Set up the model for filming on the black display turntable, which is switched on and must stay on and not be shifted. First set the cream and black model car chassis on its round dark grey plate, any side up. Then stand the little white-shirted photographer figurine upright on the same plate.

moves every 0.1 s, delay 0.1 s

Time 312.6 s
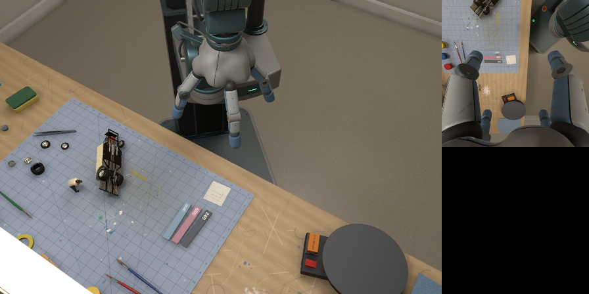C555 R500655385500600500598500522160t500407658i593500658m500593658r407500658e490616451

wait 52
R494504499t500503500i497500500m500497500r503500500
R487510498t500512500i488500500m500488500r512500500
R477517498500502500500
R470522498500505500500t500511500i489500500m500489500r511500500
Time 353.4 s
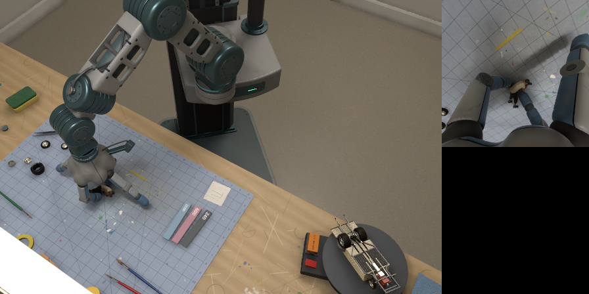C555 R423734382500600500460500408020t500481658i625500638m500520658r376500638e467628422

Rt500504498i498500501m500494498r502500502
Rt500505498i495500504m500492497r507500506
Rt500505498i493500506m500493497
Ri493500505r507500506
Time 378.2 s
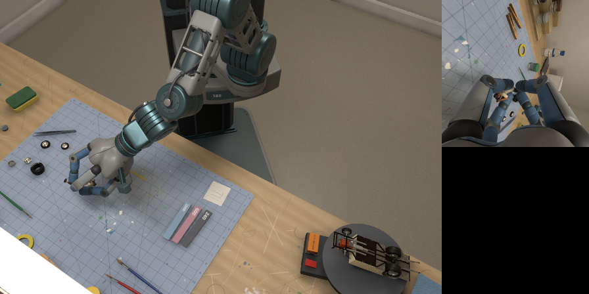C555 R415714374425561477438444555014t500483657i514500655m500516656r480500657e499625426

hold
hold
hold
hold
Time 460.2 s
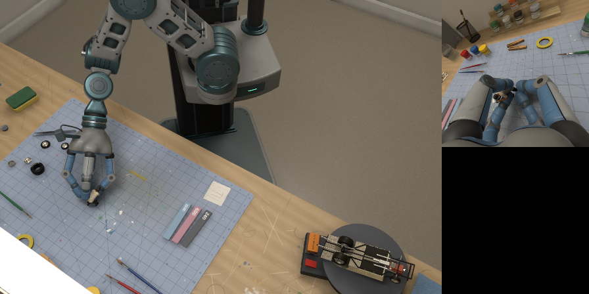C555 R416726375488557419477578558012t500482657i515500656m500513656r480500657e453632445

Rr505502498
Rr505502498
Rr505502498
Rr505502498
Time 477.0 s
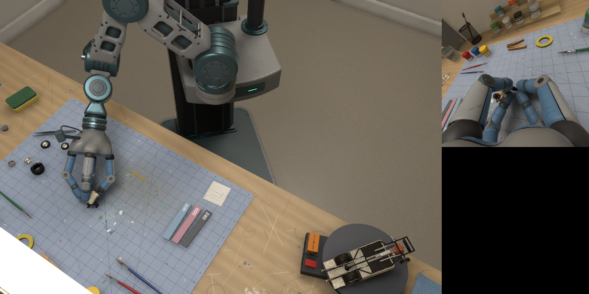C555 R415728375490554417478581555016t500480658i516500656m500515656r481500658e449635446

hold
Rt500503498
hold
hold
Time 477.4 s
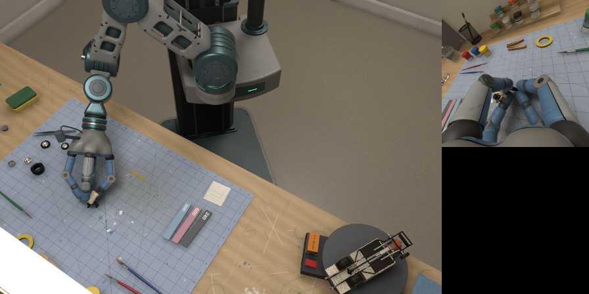C555 R415728375490554417478581555016t500480658i516500656m500515656r481500657e449635446

hold
hold
hold
Rr500500501
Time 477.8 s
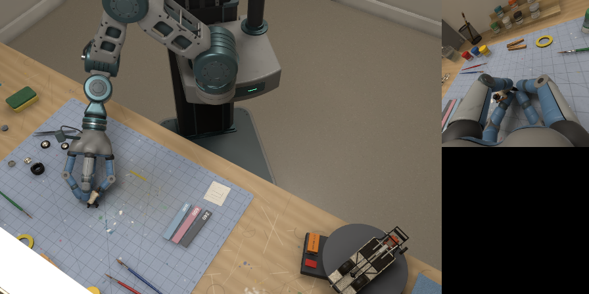C555 R415729375490554417478581555016t500480657i516500656m500515656r481500657e449635446

hold
Rt500502499
hold
hold
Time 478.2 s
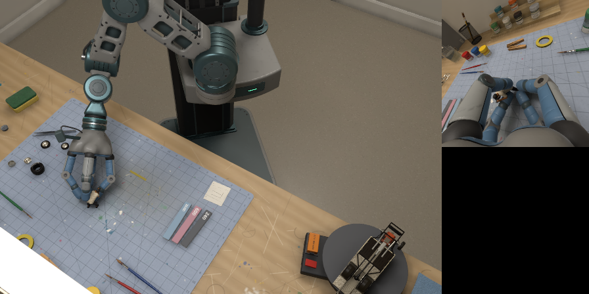C555 R415728375490554417478581555016t500480657i516500656m500515656r481500657e449635446

hold
Rt500499500
hold
Rt500499500
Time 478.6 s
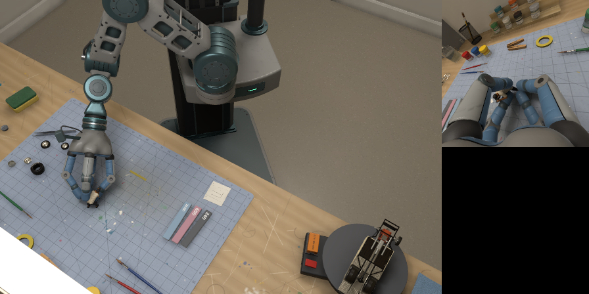C555 R415729375490554417478581555017t500479657i516500656m500515656r480500658e449635446

Rt500499500
Rt500499500
Rt500499500
Rt500499500
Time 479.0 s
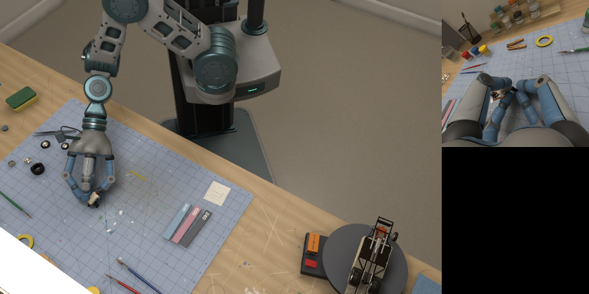C555 R415729375490554417478581555019t500477658i516500656m500515656r480500658e449635446

Rt500499500
Rt500499500
Rt500499500
Rt500499500
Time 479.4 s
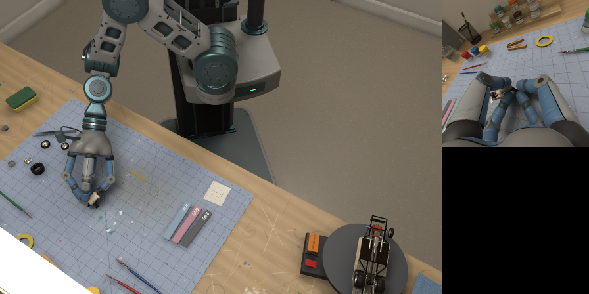C555 R415729375490554417478580555020t500476658i516500656m500515656r481500658e449635446

Rt500499500
Rt500499500
Rt500499500
Rt500499500
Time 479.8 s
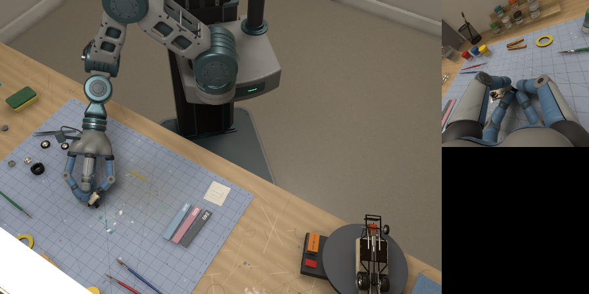C555 R415729375490554417478580555021t500475658i516500656m500515656r481500658e449635446

Rt500499500
Rt500499500
Rt500499500
Rt500499500
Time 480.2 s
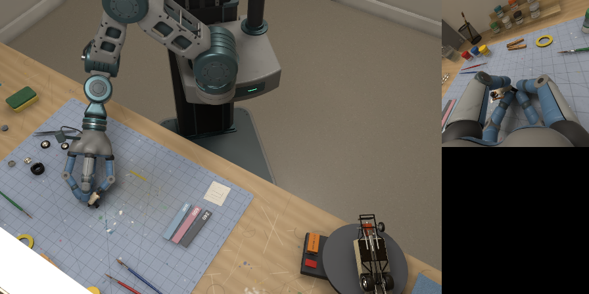C555 R415729375490554417478580555022t500474658i516500656m500515656r481500658e449635446

Rt500499500
Rt500499500
Rt500499500
Rt500499500
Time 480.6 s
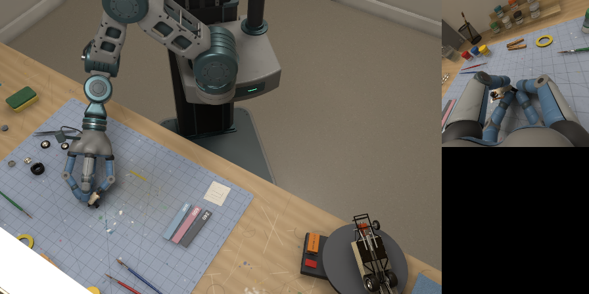C555 R415729375490554417478580555023t500473658i516500656m500515656r481500658e449635446

Rt500499500
Rt500499500
Rt500499500
Rt500499500
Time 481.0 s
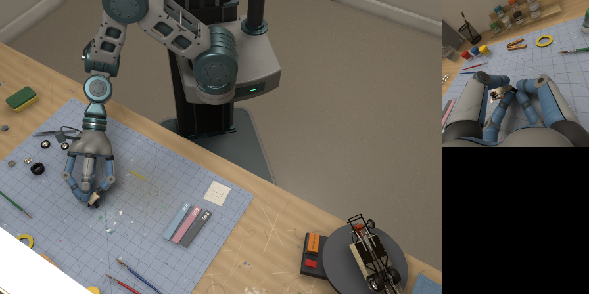C555 R415729375490554417478580555024t500471658i516500656m500515656r481500658e449635446

Rt500499500
Rt500499500
Rt500499500
Rt500499500
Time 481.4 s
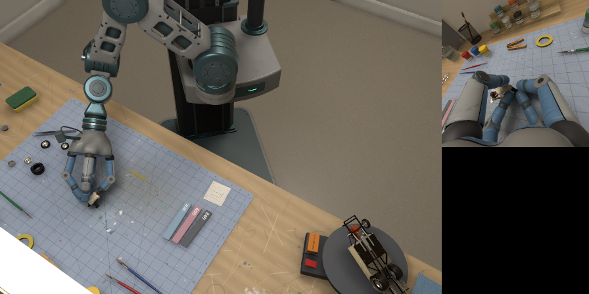C555 R415729375490554417478580555026t500470658i516500656m500515656r481500658e449635446

Rt500499500
Rt500499500
Rt500499500
Rt500499500
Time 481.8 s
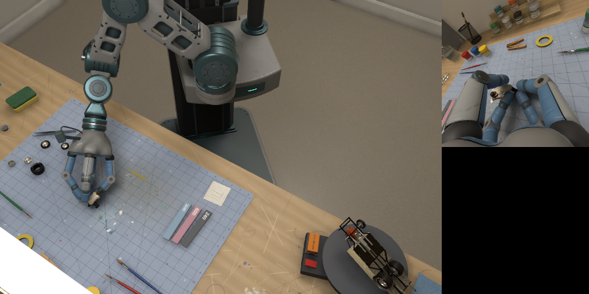C555 R415729375490554417478580555027t500469658i516500656m500515656r481500658e449635446

Rt500499500
Rt500499499
Rt500499499
Rt500498500
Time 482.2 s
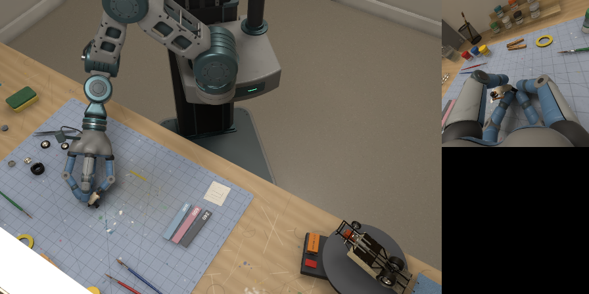C555 R415729375490554417478580555028t500468657i516500656m500515656r481500658e449635446

Rt500497500
Rt500497501
Rt500497500
Rt500497500
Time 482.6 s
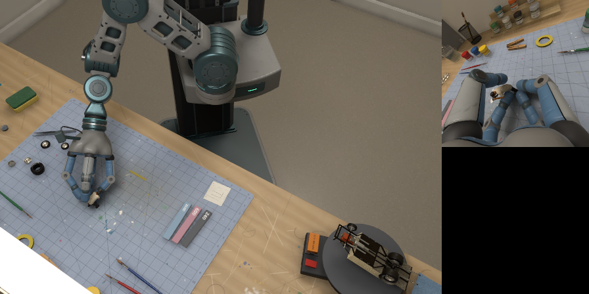C555 R415729375490554417478580555031t500465658i516500656m500515656r481500658e449635446

hold
Rt500497500
Rt500496501
hold
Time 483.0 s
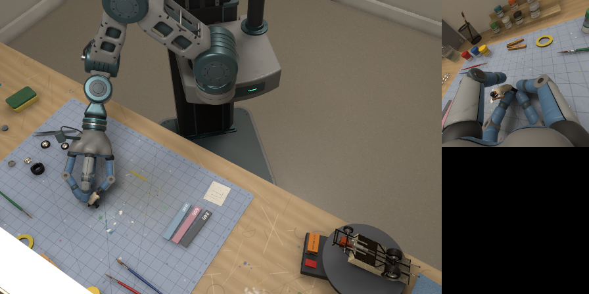C555 R415729375490554417478580555034t500462657i516500656m500515656r481500658e449635446

Rt500497500
Rt500498500
Rt500498500
Rt500497500
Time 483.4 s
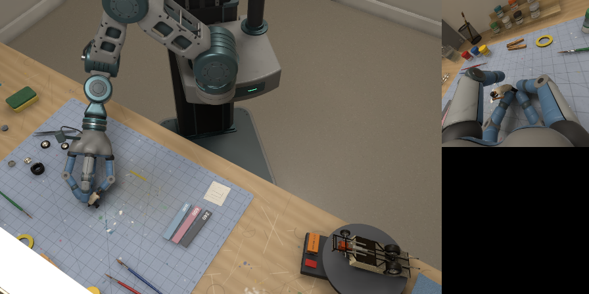C555 R415729375490554417478580555038t500458658i516500656m500515656r481500658e449635446

Rt500497500
Rt500497500
Rt500497500
Rt500497500
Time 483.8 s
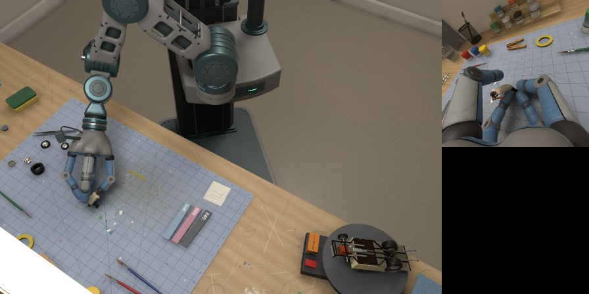C555 R415729375490554417478580555041t500455658i516500656m500515656r481500658e449635446

Rt500497500
Rt500497500
Rt500497500
Rt500497500
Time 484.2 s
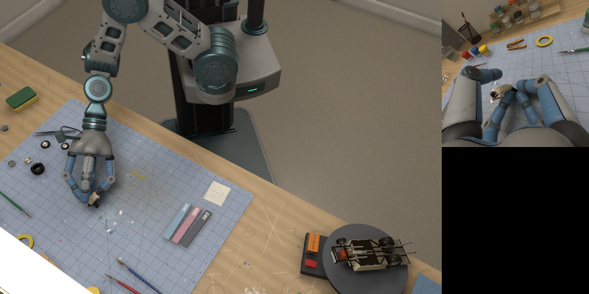C555 R415729375490554417478580555045t500451658i516500656m500515656r481500658e449635446

Rt500497500
Rt500497500
Rt500497500
Rt500497500
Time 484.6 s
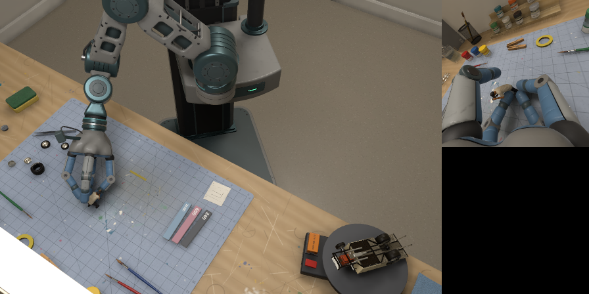C555 R415729375490554417478580555048t500448658i516500656m500515656r481500658e449635446

hold
Rt500498500
Rt500498500
hold
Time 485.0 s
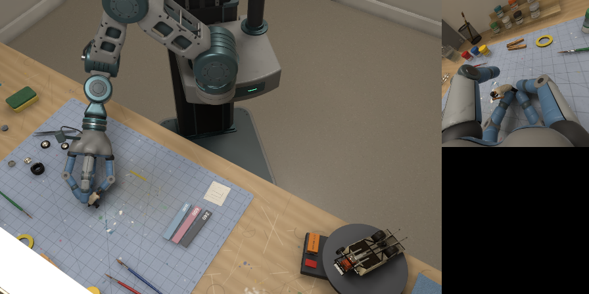C555 R415729375490554417478580555050t500446658i516500656m500515656r481500658e449635446

hold
hold
hold
hold
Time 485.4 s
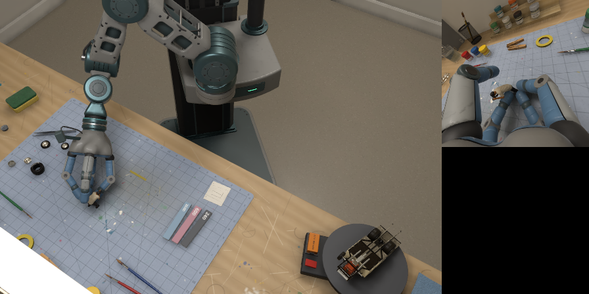C555 R415729375490554417478580555051t500444658i516500656m500515656r481500658e449635446

hold
hold
hold
hold
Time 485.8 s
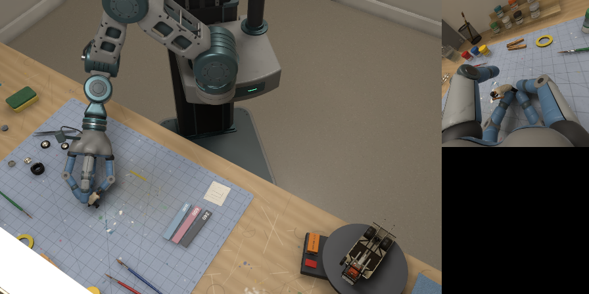C555 R415729375490554417478580555051t500444658i516500656m500515656r481500658e449635446

hold
hold
hold
hold
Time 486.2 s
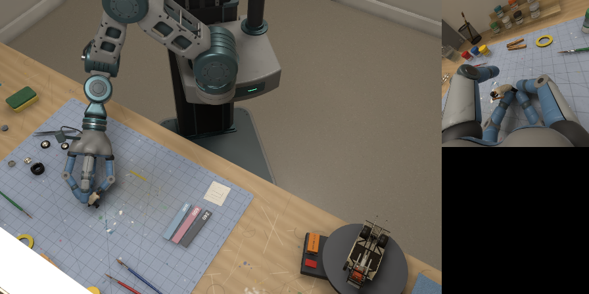C555 R415729375490554417478580555051t500444658i516500656m500515656r481500658e449635446

hold
hold
hold
hold
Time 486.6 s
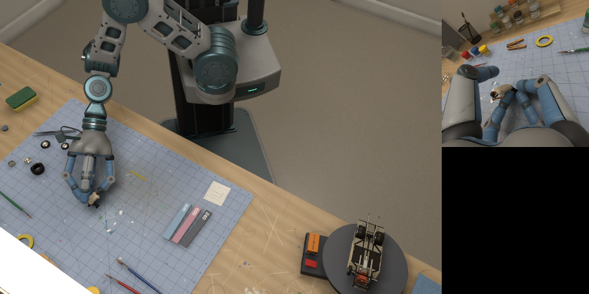C555 R415729375490554417478580555051t500444658i516500656m500515656r481500658e449635446

hold
hold
hold
hold
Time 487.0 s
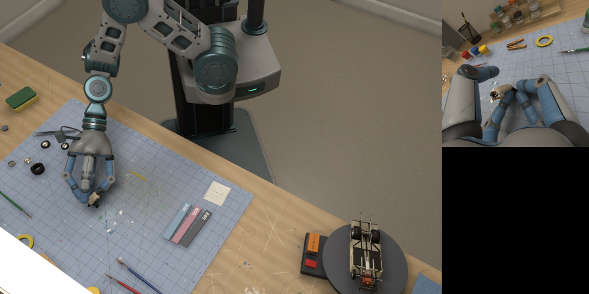C555 R415729375490554417478580555051t500444658i516500656m500515656r481500658e449635446

hold
hold
hold
hold
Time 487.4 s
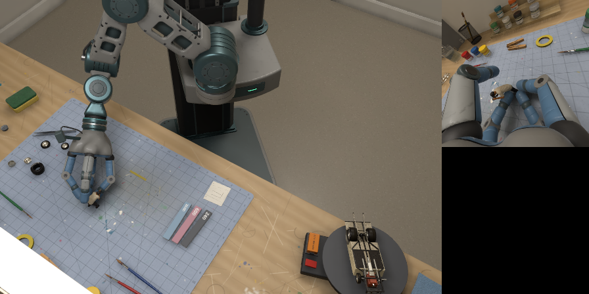C555 R415729375490554417478580555051t500444658i516500656m500515656r481500658e449635446

hold
hold
hold
hold
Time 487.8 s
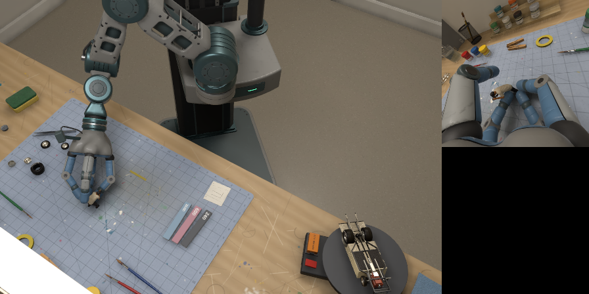C555 R415729375490554417478580555051t500444658i516500656m500515656r481500658e449635446

hold
hold
hold
hold
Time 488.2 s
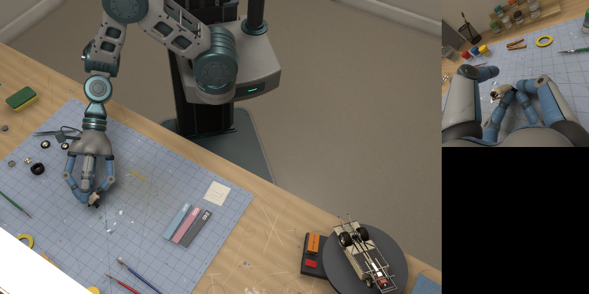C555 R415729375490554417478580555051t500444658i516500656m500515656r481500658e449635446

hold
hold
hold
hold
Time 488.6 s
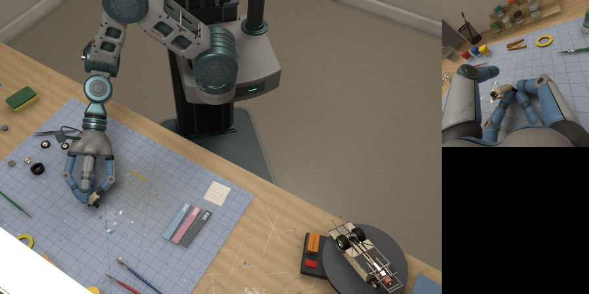C555 R415729375490554417478580555051t500444658i516500656m500515656r481500658e449635446

hold
hold
hold
hold
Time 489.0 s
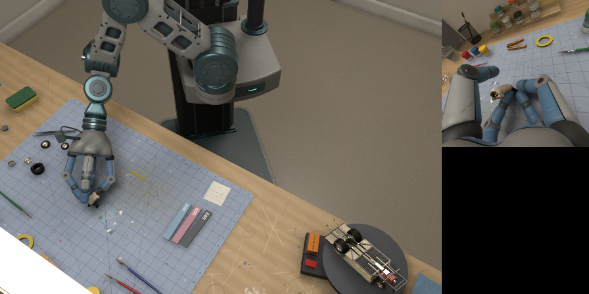C555 R415729375490554417478580555051t500444658i516500656m500515656r481500658e449635446

hold
hold
hold
hold
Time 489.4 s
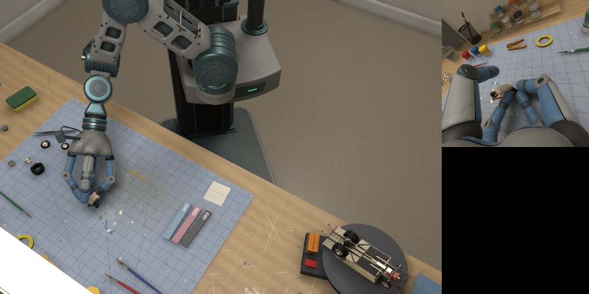C555 R415729375490554417478580555051t500444658i516500656m500515656r481500658e449635446

hold
hold
hold
hold
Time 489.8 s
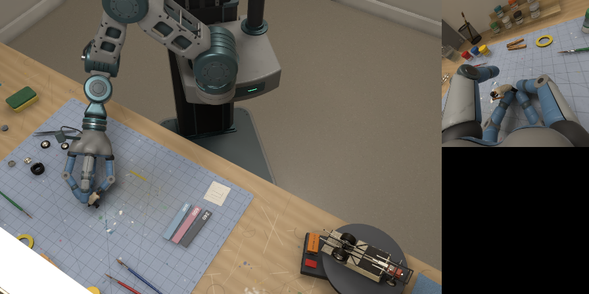C555 R415729375490554417478580555051t500444658i516500656m500515656r481500658e449635446

hold
hold
hold
hold
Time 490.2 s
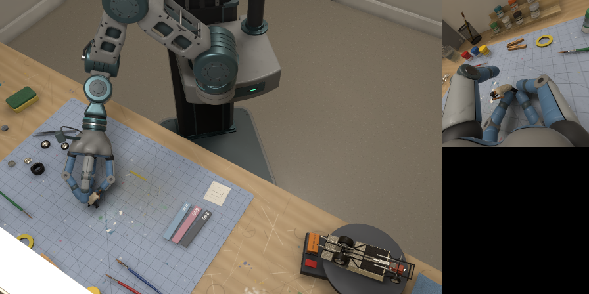C555 R415729375490554417478580555051t500444658i516500656m500515656r481500658e449635446

hold
hold
hold
hold
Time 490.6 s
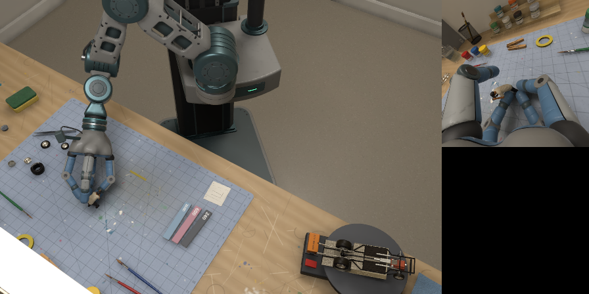C555 R415729375490554417478580555051t500444658i516500656m500515656r481500658e449635446

hold
hold
hold
hold
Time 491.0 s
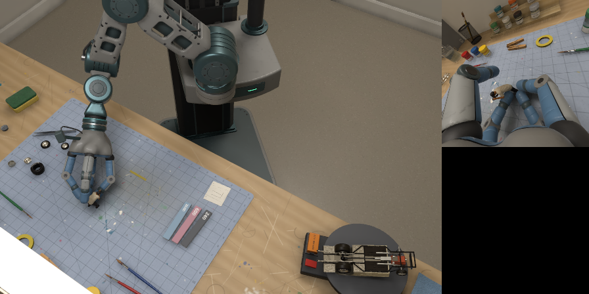C555 R415729375490554417478580555051t500444658i516500656m500515656r481500658e449635446

hold
hold
hold
hold
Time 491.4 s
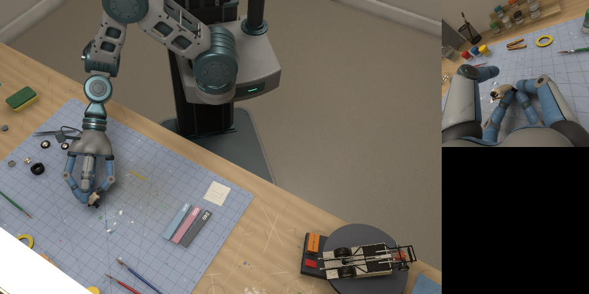C555 R415729375490554417478580555051t500444658i516500656m500515656r481500658e449635446

R500500501500500501500
hold
R500500501500499501500
hold
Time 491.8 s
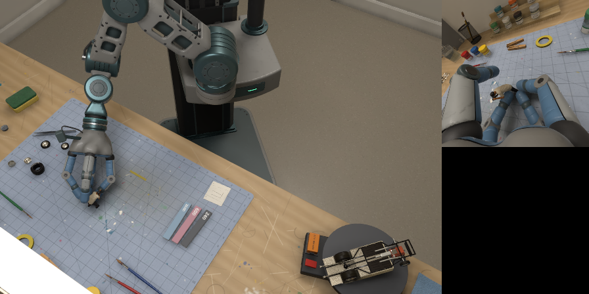C555 R415729375489554417477580555051t500444658i516500656m500515656r481500658e449635446

R500500501500499501500
hold
R500500501501500501500
R500501501501500501500
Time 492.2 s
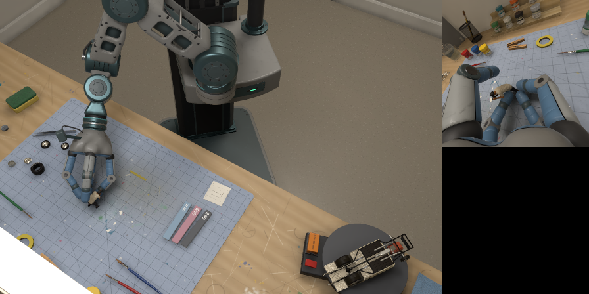C555 R415729375490554417475580555051t500444658i516500656m500515656r481500658e449636446

R500501501500499501500
hold
R500500502
R500499502
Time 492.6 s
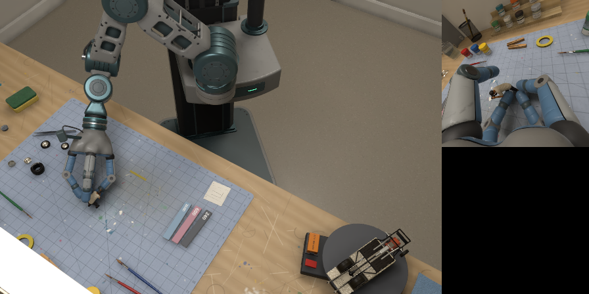C555 R415729376490554417474579555051t500444658i516500656m500515656r481500658e449636446

R500500502
R500500502
R500500502
R500500503
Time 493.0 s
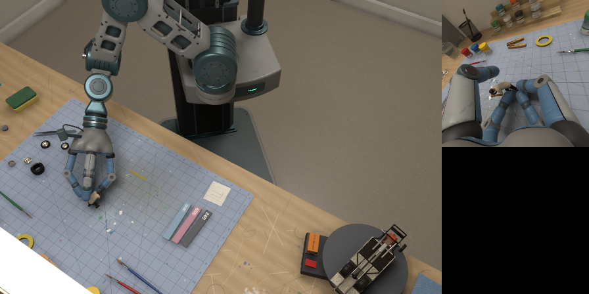C555 R415729377490554417474579555051t500444658i516500656m500515656r481500658e449636447

R500500503
R500500503
R500500504
R500500504
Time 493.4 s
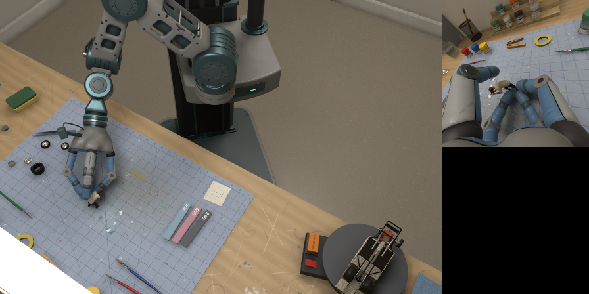C555 R415729378490554417474579555051t500444658i516500656m500515656r481500658e448636448

R499500505
R499500505
R499500506
R499500506
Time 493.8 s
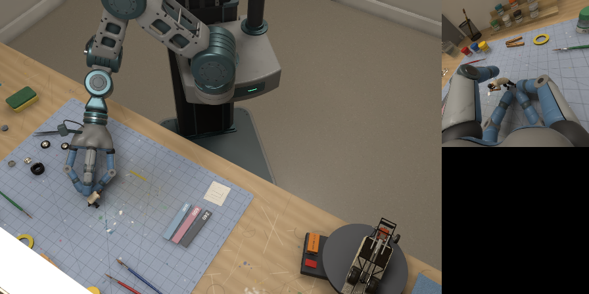C555 R415729380490554417474579555051t500444658i516500656m500515656r481500658e448635449

R499500507
R498500508
R498500509
R496500512
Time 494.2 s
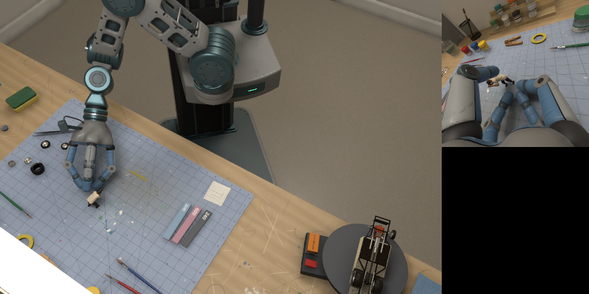C555 R414729383489554417474579555051t500444658i516500656m500515656r481500658e448635451

R494499515
R493495518
R493490519503500500500
R495484513514500498500
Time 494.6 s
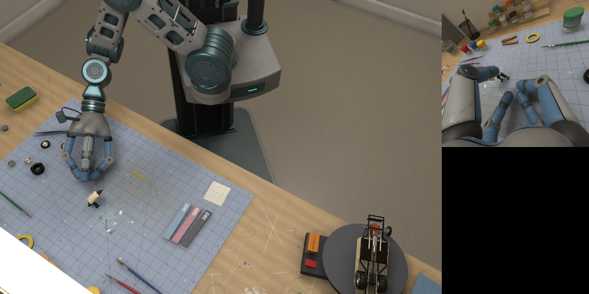C555 R411727391489556417474579556051t500444658i516500656m500515656r481500658e448633456

R497481505525498497500
R499480499529490498500
R498482497528482499500
R497484496525475501500
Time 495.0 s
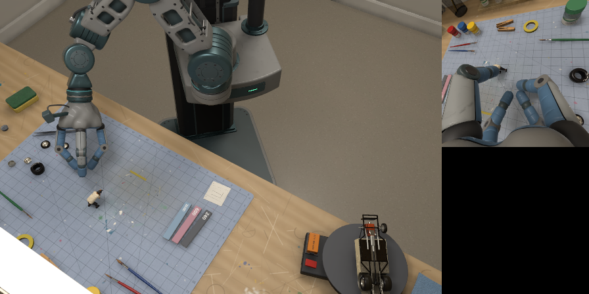C555 R411721393498579439469558576052t500444658i516500656m500515656r481500658e460624448

R498486495523470503500
R499488496521469505500
R500489496520468507500
R501489496519468510500
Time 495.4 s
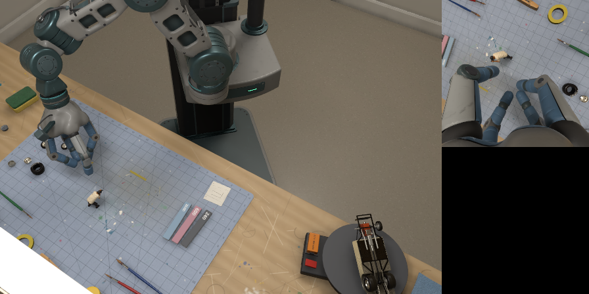C555 R411715393512596474431527567052t500444658i516500656m500515656r481500658e460624438

R502489495518468512500e520505476
R502488495514467512500
R503487496511467511500
R501487497506470507500
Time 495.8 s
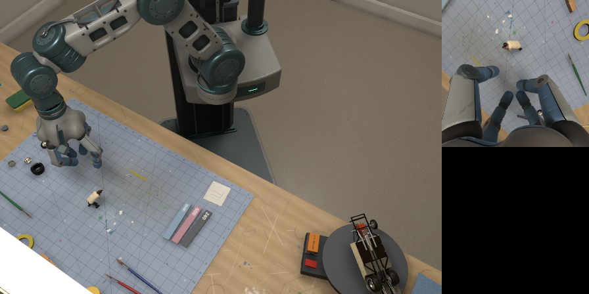C555 R411710392502600497405503530052t500444658i516500656m500515656r481500658e468625430

R501488497503475503500
R501493499501485501500
R500497499
hold
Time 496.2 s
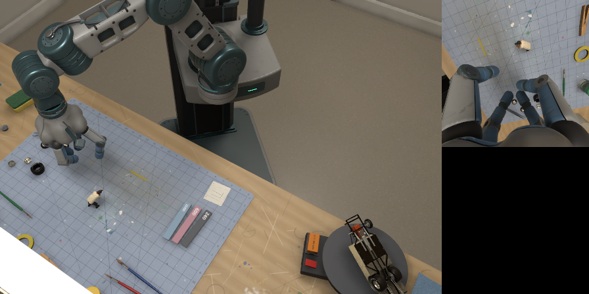C555 R411707392500600500400500506052t500444658i516500656m500515656r481500658e470624430

hold
R500500500
hold
hold
